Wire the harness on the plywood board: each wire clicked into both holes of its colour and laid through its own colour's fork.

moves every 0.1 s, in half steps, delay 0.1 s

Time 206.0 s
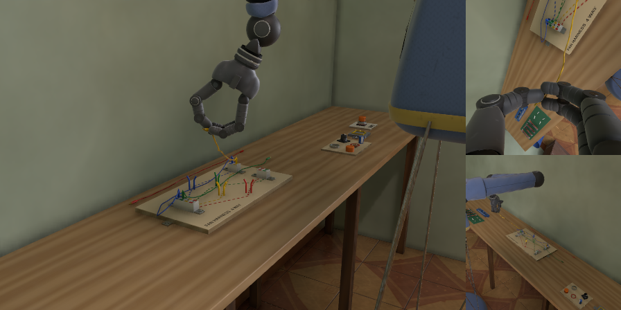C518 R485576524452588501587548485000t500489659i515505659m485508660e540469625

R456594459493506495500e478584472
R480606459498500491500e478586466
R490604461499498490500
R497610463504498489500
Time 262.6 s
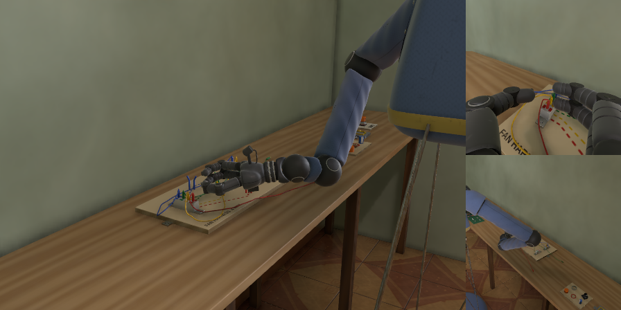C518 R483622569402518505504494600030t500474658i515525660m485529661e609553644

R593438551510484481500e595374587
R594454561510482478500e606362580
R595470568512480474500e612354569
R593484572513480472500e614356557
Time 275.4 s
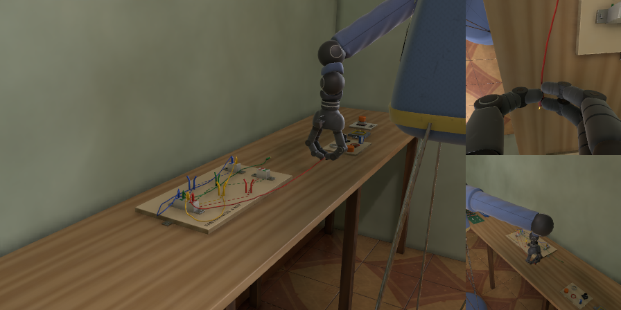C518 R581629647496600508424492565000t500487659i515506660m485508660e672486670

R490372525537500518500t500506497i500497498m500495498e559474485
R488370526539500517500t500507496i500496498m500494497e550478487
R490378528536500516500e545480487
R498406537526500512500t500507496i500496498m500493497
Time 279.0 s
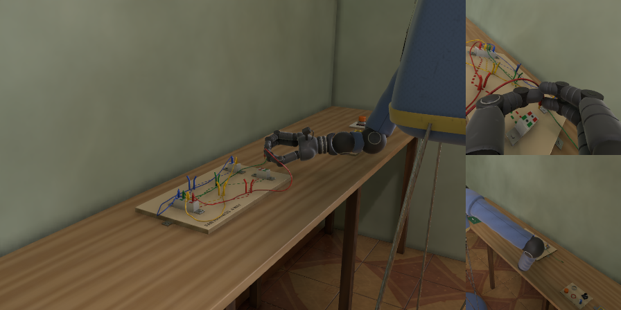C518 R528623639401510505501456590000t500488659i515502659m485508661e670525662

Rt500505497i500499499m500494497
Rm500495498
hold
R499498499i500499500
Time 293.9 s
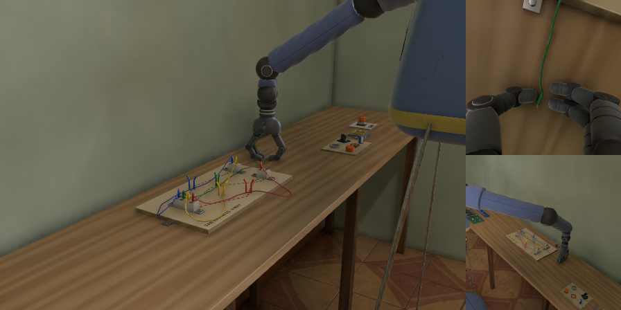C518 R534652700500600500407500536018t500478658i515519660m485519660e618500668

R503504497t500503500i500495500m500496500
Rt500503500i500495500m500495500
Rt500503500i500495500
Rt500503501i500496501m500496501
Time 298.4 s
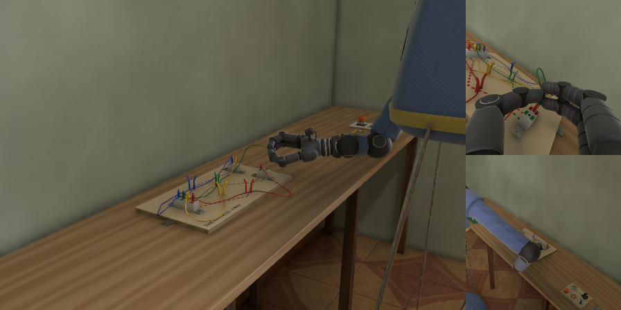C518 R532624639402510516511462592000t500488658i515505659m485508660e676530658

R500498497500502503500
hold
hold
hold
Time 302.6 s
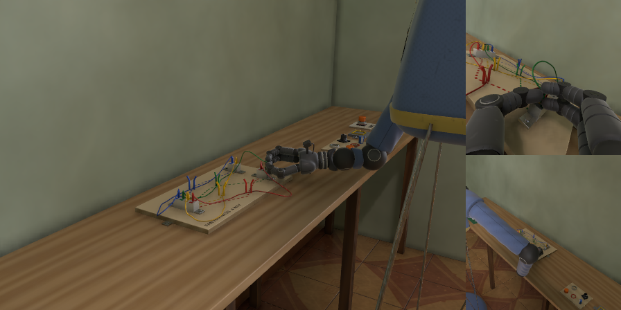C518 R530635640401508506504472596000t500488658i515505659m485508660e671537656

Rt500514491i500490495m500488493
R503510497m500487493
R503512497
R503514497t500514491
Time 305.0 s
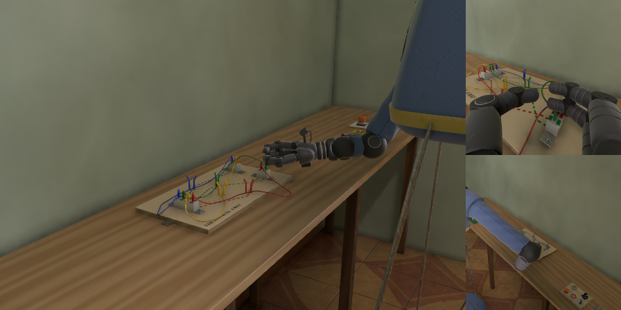C518 R527627633401513506506496600014t500481659i515517660m485517660e674531658

hold
hold
hold
R497500503
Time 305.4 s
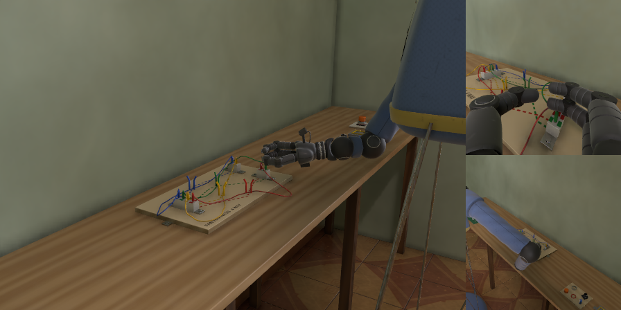C518 R527627633401514506506496600014t500481659i515517660m485517660e674532658

R495504507
R497506505
R500508500
R503508497
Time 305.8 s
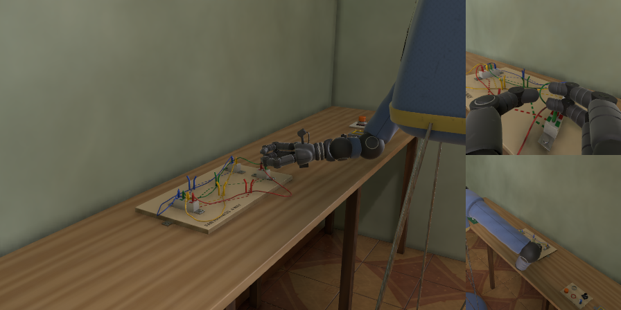C518 R526628634401514506506496600013t500481659i515517660m485515659e673532658

R504508496
R504512496m500502502
R506518495
R507522496m500502501
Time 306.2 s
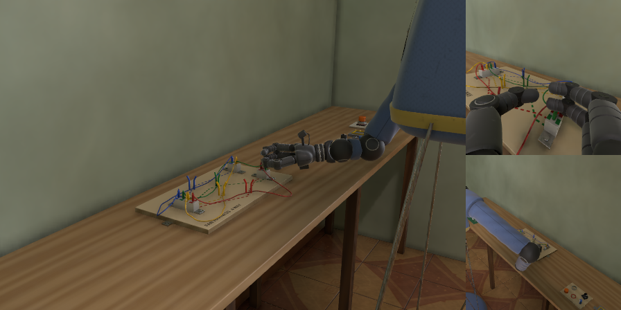C518 R526630634401513507506496600013t500481659i515517660m485516660e673533658

R507524496499500499500m500502501
R509524495
hold
Rm500503501
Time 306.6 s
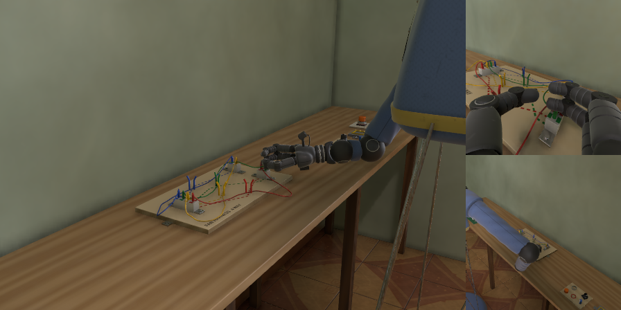C518 R527630633401514507506494600013t500481659i515517660m485516660e673534657

hold
hold
R509504498t500493500i500507500m500512502e501498501
R514486498m500513502e510486505
R536472498499500501500m500513501e531474505
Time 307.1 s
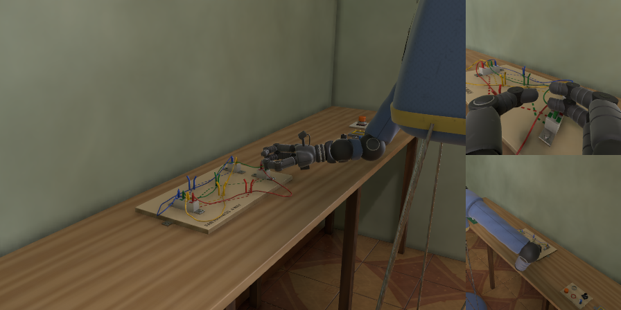C518 R527630633401515507506494600020t500478659i515520660m485520660e673533658

R557462495508496501500m500511500e548458506
R558452494537488494500m500504500e552438510
R539442492566478487500m500497500e546420516
R523444493582472484500m500494500e543416515
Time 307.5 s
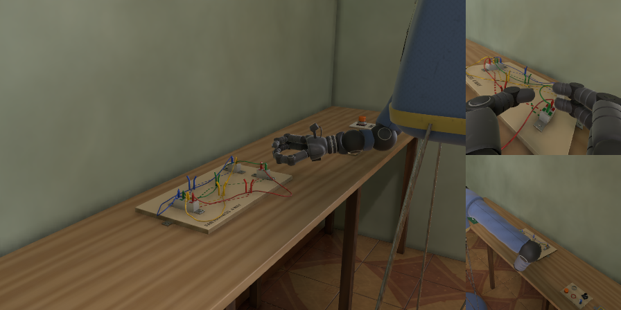C518 R537622633402517504500477597031t500474659i515524660m485530661e681524659

R516448494586470483500e543422510
R509454492587466484500m500497499e538428507
R501454492586464485500
R492458488583462485500
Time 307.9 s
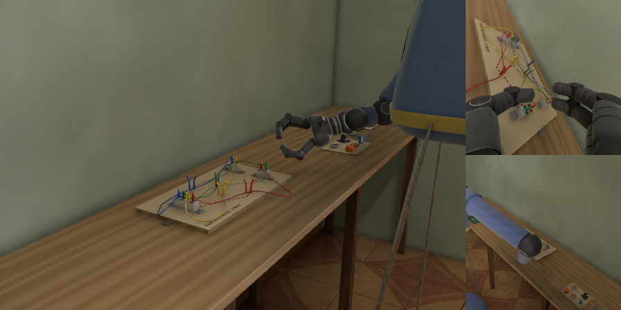C518 R540612632404529497476426563028t500474659i515524660m485525660e690508662

R485464484582460487500
R480468483580456488500
R476472482579454489500
R474474483579452489500e487470509
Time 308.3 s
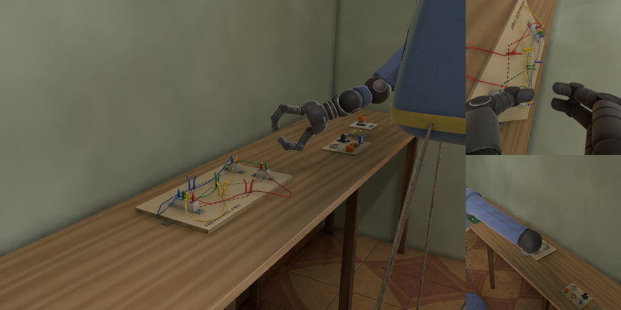C518 R537606629409541490458409503028t500474659i515524660m485525660e693499662

R475478484577452488500e484476509
R474476483577448488500e481480509
R476478482573446489500e475480511
R474478483571444490500e467480514
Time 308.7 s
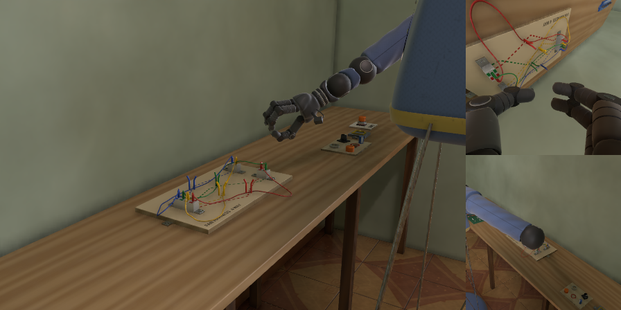C518 R531602626418555486462429441028t500474659i515524660m485525660e690494664

R474478483569442490500e459480515
R474478483566438490500
R475480484564436488500
R474480483563436490500
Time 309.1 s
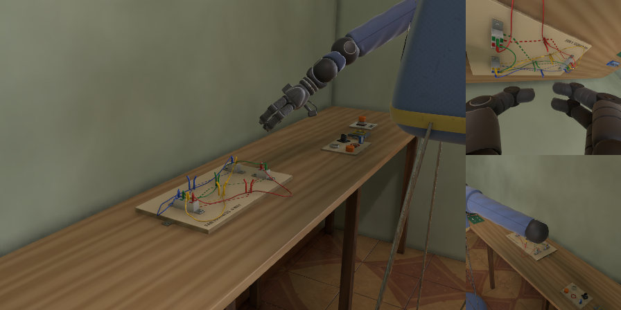C518 R526599623428568483494470405028t500474659i515524660m485525660e682490667

R474478483560434489500
R474478483557432486500e415468519
R474480483555430486500e405462517
R473480481552428486500
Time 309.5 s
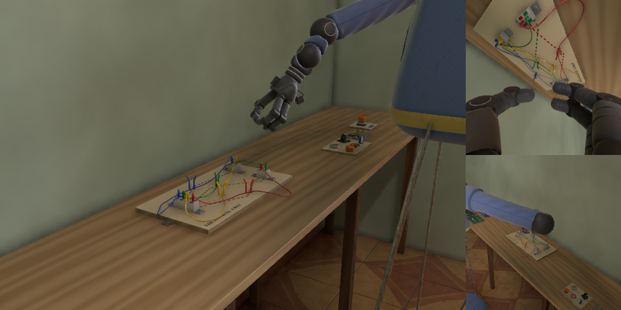C518 R521595620442580484540510409028t500474659i515524660m485525660e667486671

R473480479549426486500
R471478480546424486500
R471478480542424484500
R471478480539422484500e380444494
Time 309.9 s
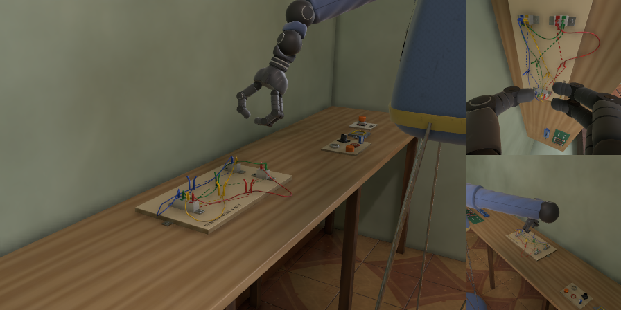C518 R516591617459590486582530451028t500474659i515524660m485525660e647478673

R470478478536420484500e380440488
R467478478532418482500e376442481
R469478477531418481500e375448474
R465474475527416482500e373444465
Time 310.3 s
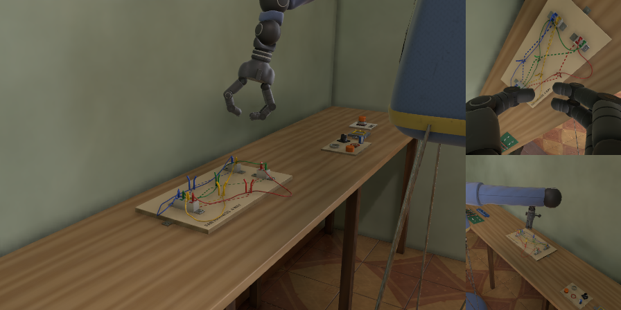C518 R510587614476597491596525513028t500474659i515524660m485525660e622467671

R465476472522416480500
R462474472520420480500
R462474472515424481500
R472478477511444485500
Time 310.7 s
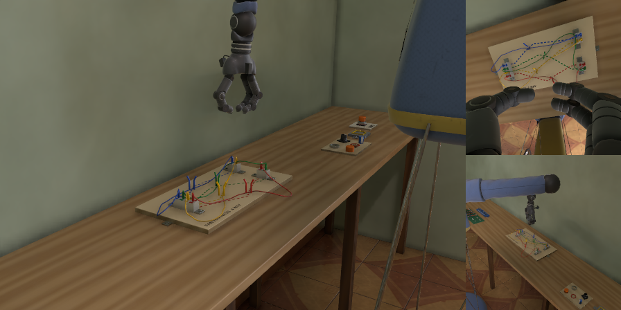C518 R503582609493600497573507568028t500474659i515524660m485525660e597455663

R480484483506464489500
R491490490502482496500
hold
R503498497500500500500
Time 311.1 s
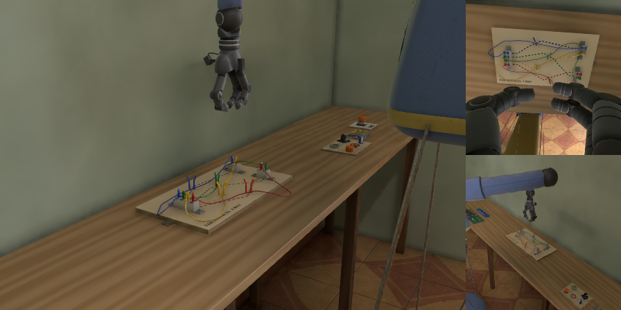C518 R499580607500600500555500583028t500474659i515524660m485525660e585450656

hold
R499498496
hold
hold
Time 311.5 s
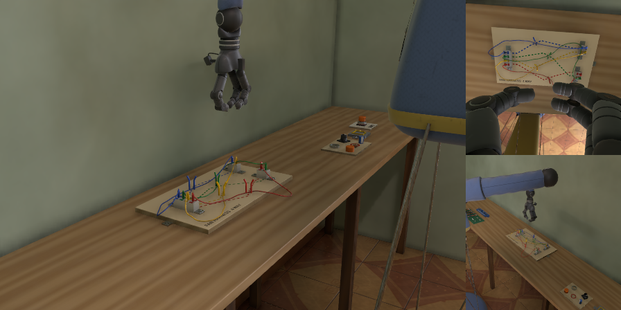C518 R499580607500600500555500583028t500474659i515524660m485525660e585450656

hold
hold
hold
hold
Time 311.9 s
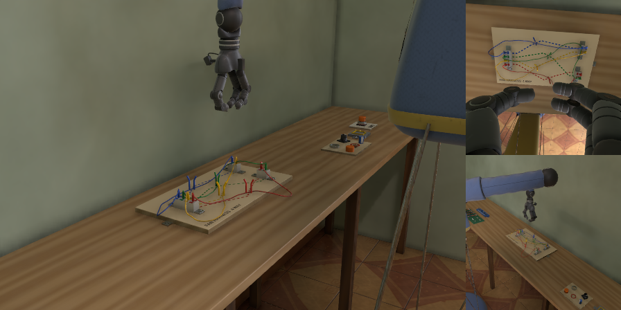C518 R499580607500600500555500583028t500474659i515524660m485525660e585450656

hold
hold
hold
hold
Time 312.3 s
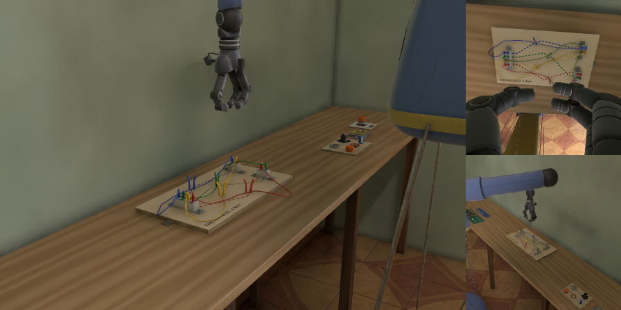C518 R499580607500600500555500583028t500474659i515524660m485525660e585450656

hold
hold
hold
hold
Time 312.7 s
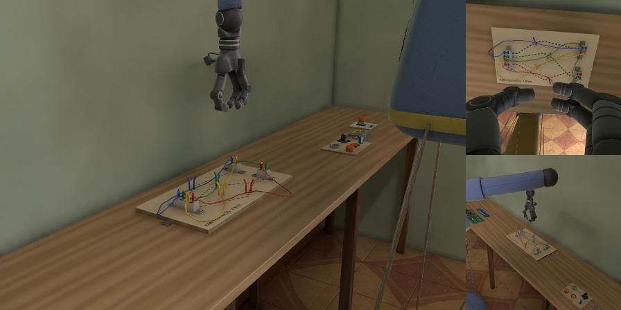C518 R499580607500600500555500583028t500474659i515524660m485525660e585450656

done
